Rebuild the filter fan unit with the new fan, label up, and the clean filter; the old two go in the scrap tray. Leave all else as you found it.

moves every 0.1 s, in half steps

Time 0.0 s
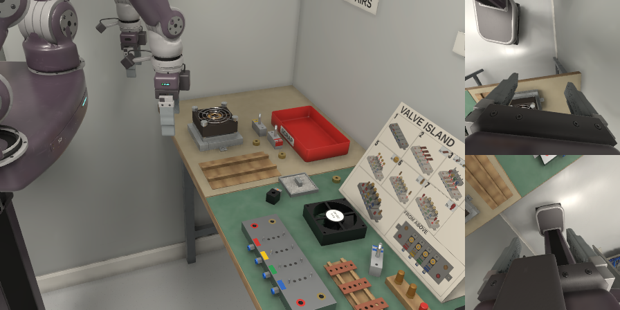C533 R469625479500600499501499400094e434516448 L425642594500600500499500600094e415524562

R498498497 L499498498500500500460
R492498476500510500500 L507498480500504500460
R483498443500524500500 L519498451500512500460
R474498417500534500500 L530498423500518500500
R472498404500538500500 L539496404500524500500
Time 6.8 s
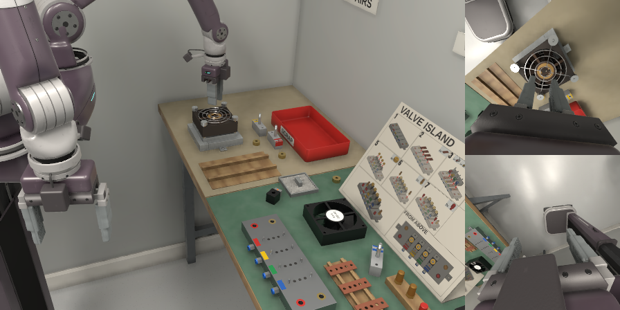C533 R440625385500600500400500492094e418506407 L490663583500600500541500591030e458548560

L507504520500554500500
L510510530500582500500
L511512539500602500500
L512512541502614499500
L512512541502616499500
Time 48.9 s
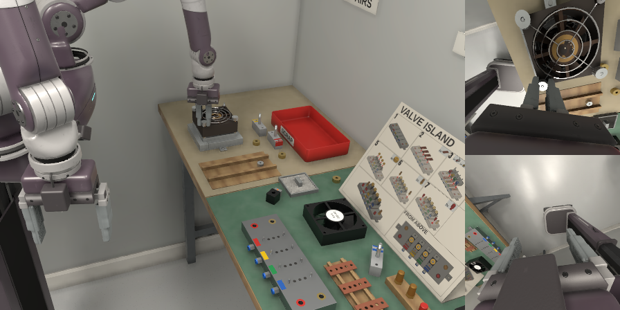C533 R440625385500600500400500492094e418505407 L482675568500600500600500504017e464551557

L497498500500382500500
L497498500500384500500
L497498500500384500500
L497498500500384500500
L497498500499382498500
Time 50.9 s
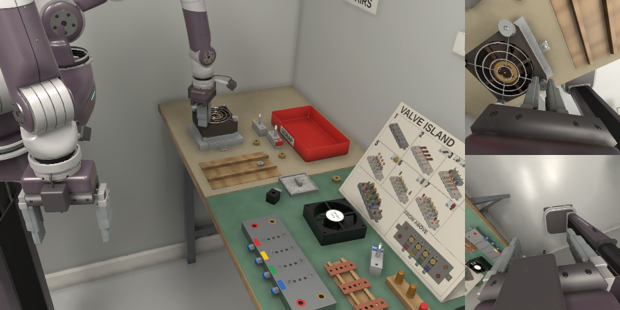C533 R440625385500600500400500492094e418506407 L482675568500600500479500402017e464551557

L497498500500392500500
L497498500500434500500
L496498498500476500500
hold
hold
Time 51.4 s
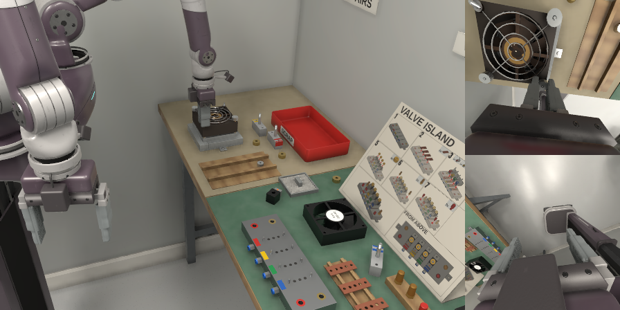C533 R440625385500600500400500492094e418506407 L482675568500600501531500405017e464551557

L497498500500552500510
L497498500500602500508
L497498500500616500500
L497498500500616500500
L500498500500616500500
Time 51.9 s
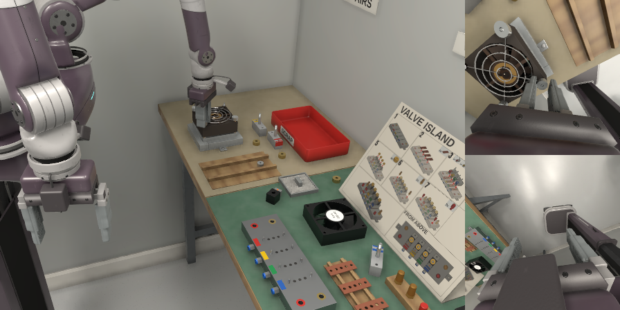C533 R440625385500600500400500492094e418506407 L481675568500600500452500412025e463551557

L500498500500616500500
L499498498500616500500
L497498500501616502500
L497498500501618502500
L499498498500616500500
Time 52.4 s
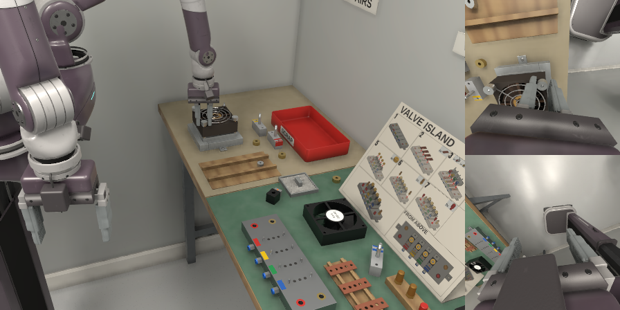C533 R440625385500600500400500492094e418506407 L482675568500600500400500505025e463551557

L499498498500616500500
L497498500500618500500
L497498500500616500500
L497498500500616500500
L497498500500616500500
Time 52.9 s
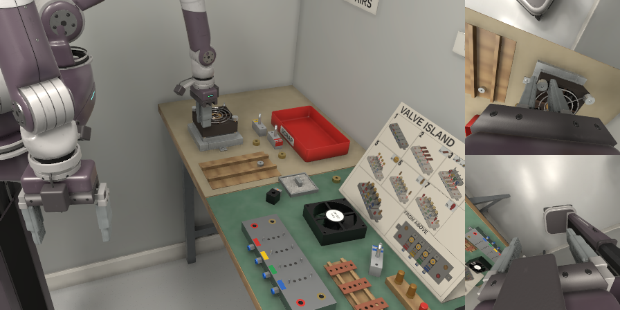C533 R440625385500600500400500492094e418506407 L481675568500600500461500592025e463552557

L499498498502616499500
L499498498502616499500
L497498500501618502500
L498498501501616502500
L497498500500616500500
